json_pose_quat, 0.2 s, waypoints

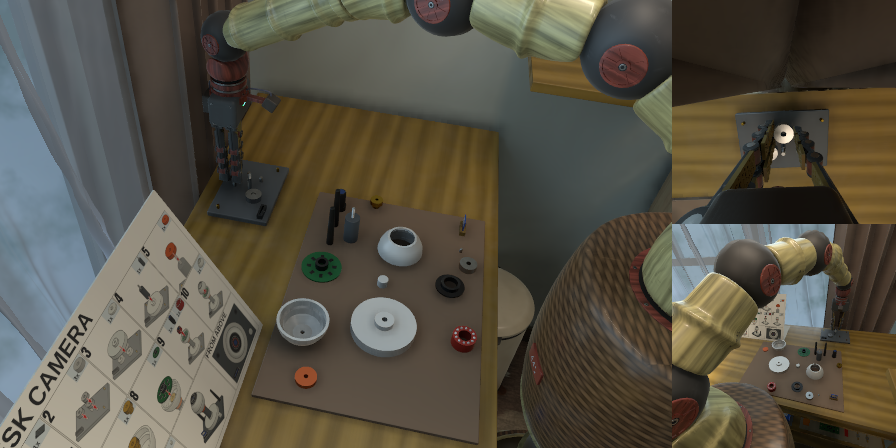R 731 -406 62, 0 0 -100, -16 -99 0, 29. Camera 541 537 829, -2 -72 -69, -100 -4 6
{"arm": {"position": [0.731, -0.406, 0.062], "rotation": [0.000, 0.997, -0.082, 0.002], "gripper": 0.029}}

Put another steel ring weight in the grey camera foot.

{"arm": {"position": [0.731, -0.406, 0.055], "rotation": [0.001, 0.997, -0.082, 0.004], "gripper": 0.018}}
